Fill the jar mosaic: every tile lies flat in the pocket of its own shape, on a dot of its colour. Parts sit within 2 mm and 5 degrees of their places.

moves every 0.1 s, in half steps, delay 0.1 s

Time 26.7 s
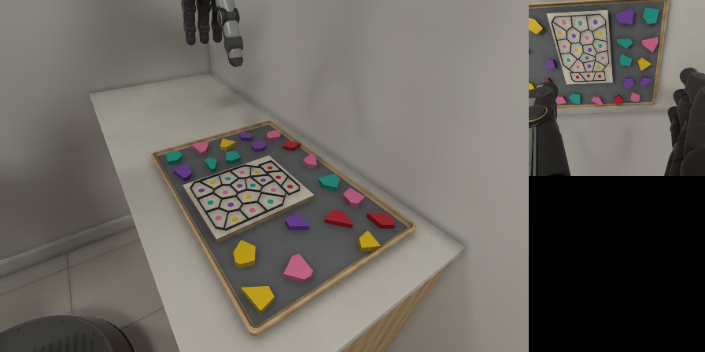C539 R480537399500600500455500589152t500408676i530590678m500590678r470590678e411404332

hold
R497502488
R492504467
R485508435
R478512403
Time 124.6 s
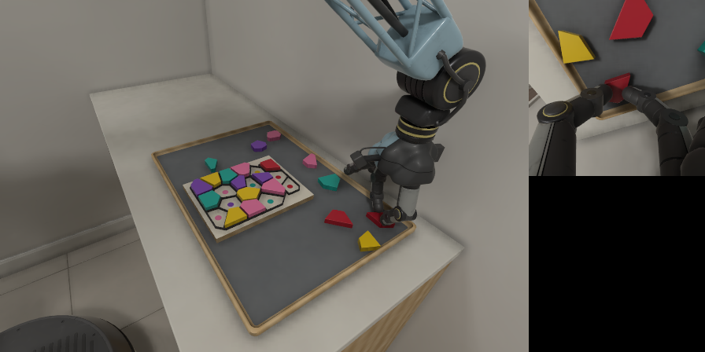C539 R566605353500600500487500599012t500482676i530624657m500517679r470625656e471477324

Rt500513494i500492506m500478490r500490508
R497500498i500492506r500493505
R494492498i500492506r500496503
R491480499500502500500i500492505r500499501
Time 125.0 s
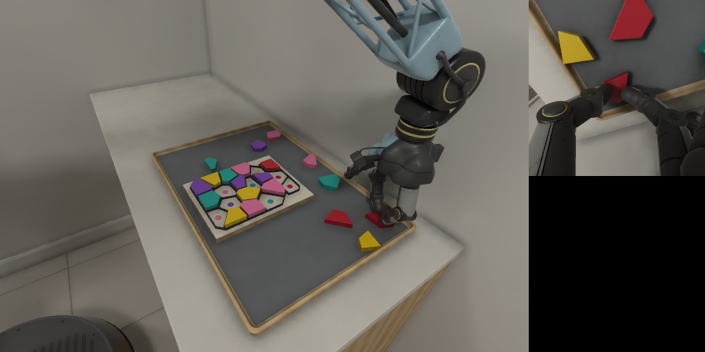C539 R566605353500600500487500599010t500482676i530616664m500516678r470610669e471477324

R487470501500506500500i500492505r500501499
R478464507500514500500i500492505
R466462513500522500500i500492505
R450466526499536502500i500492505r500496502
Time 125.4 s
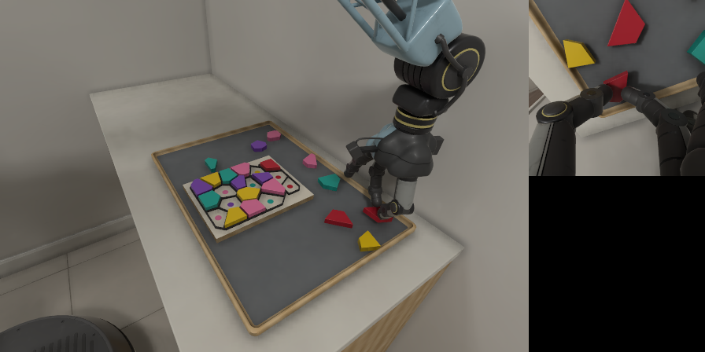C539 R563600353500600500492500600010t500482676i530606670m500516678r470608670e469470325

R432476540500548503500i500493504r500494503
R414486552502556501500
R399490556500562500500i500498501r500494503e445430564
R392492558499564502500r500494503e441436573
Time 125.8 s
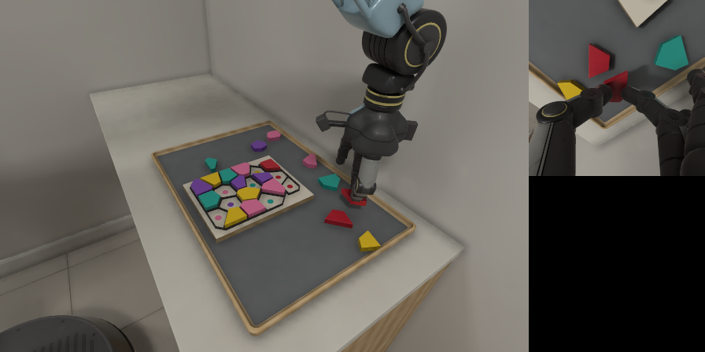C539 R550595361500600501525499597010t500482676i530598676m500516678r470603672e461456332

R392498558499562502500
R406504549499556502500i500499500r500495502
R423508539500546503500
R449508527500532503500
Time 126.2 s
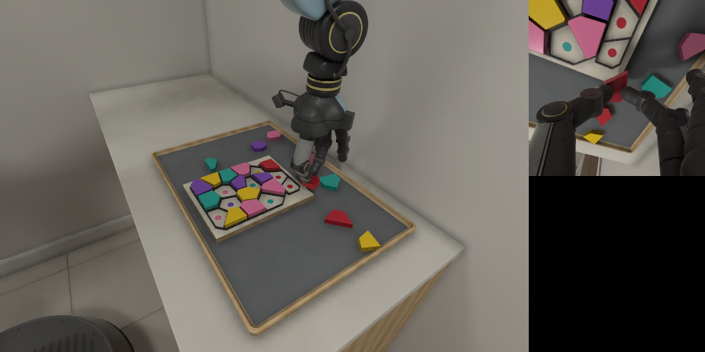C539 R528594373501600500565499576010t500482676i530597676m500516678r470597675e449444346

R468510514499520502500i500498500
R487510505
R496508502
R500504500502500501500
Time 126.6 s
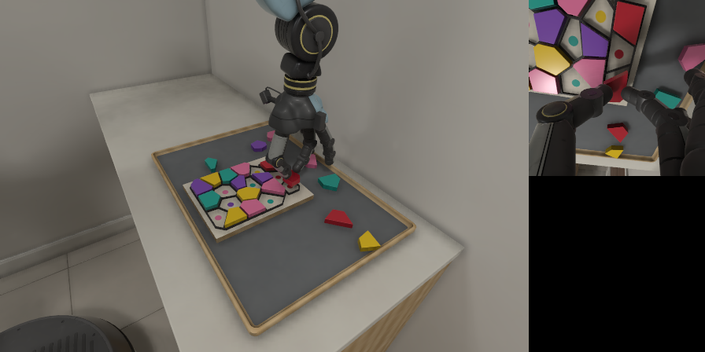C539 R520596377500600500577500564010t500482676i530594676m500516678r470595676e445442351

hold
hold
R502502501500514500500t500511495m500482492
R502506501500526500500t500509496m500484493
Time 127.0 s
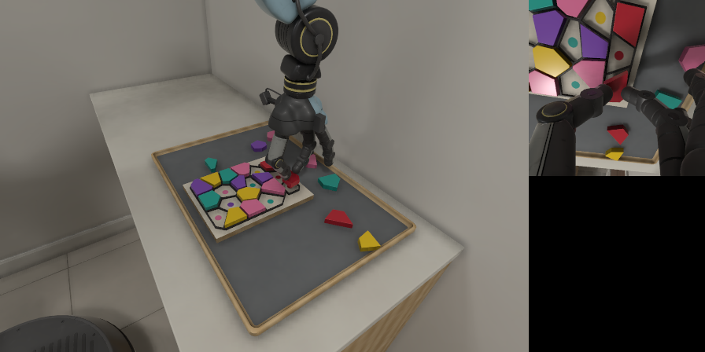C539 R520597377500600501577500564010t500482676i530594676m500516678r470595676e446443351

R500512503500520500500m500485494
R500514500t500508497m500486495
R501514498t500507497m500487495
R501514498m500488495
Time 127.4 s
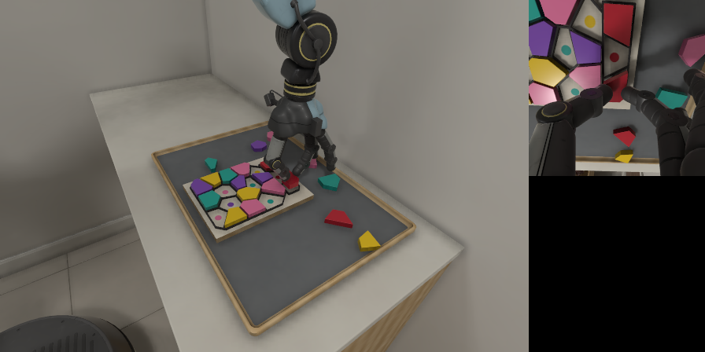C539 R520599377500600500584500554010t500482676i530594676m500516678r470595676e446444353

R500512500
R500508500
Rm500489496
R500500500t500506498
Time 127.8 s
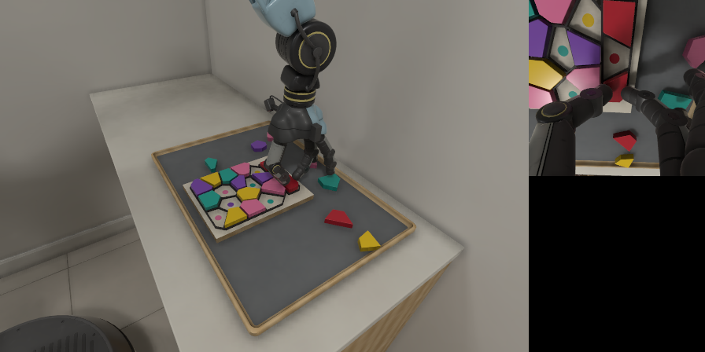C539 R520602377500600500584500554010t500482676i530594676m500516678r470595676e447446353

hold
hold
R500498500t500505498i500504499m500491496r500503499
R500496500t500501499i500513494m500497498r500514493
